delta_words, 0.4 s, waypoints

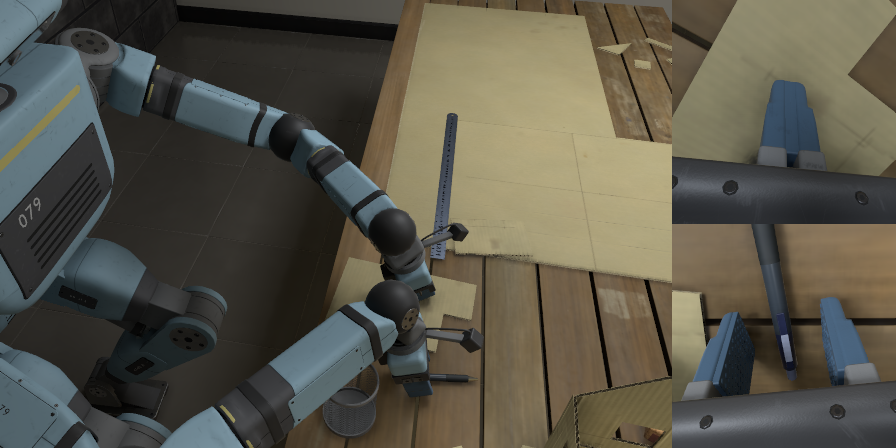R 135 804 504, 31 95 -1, -4 0 -100, 50. L 161 801 670, 39 92 6, 16 0 -99, 0. Camera 823, 0 69 73, 100 0 0

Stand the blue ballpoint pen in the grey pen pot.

R down 1 tipright 1 close 40 L right 1 down 2 cw 1 open 1
